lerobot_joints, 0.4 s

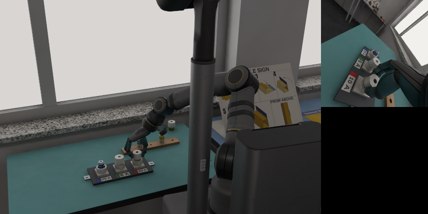R joints 36 46 66 110 -16 31 -52, 432 216 59, -1 -1 -100, 18 98 -1, 27, tips 13 20 104, 20 59 105, 5 60 105. Torso joints 494. Base. Camera -775 436 792, 89 -23 -40, -25 -97 -1
{"j1.pos": 36.4, "j2.pos": 45.7, "j3.pos": 66.1, "j4.pos": 109.8, "j5.pos": -16.4, "j6.pos": 30.8, "j7.pos": -52.0, "grip.pos": 34, "thumb_x.pos": 12.8, "thumb_y.pos": 20.0, "thumb_z.pos": 104.1, "index_x.pos": 20.3, "index_y.pos": 59.1, "index_z.pos": 104.7, "middle_x.pos": 5.3, "middle_y.pos": 60.1, "middle_z.pos": 104.7, "t1.pos": 494.1, "forward.pos": 0.0, "left.pos": 0.0, "turn_left.pos": 0.0}

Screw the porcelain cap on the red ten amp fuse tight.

{"j1.pos": 16.4, "j2.pos": 20.7, "j3.pos": 43.3, "j4.pos": 122.9, "j5.pos": -7.1, "j6.pos": 7.3, "j7.pos": -15.1, "grip.pos": 15, "thumb_x.pos": 13.2, "thumb_y.pos": 33.2, "thumb_z.pos": 100.7, "index_x.pos": 18.9, "index_y.pos": 55.3, "index_z.pos": 104.2, "middle_x.pos": 5.2, "middle_y.pos": 55.1, "middle_z.pos": 103.5, "t1.pos": 493.9, "forward.pos": 0.0, "left.pos": 0.0, "turn_left.pos": 0.0}
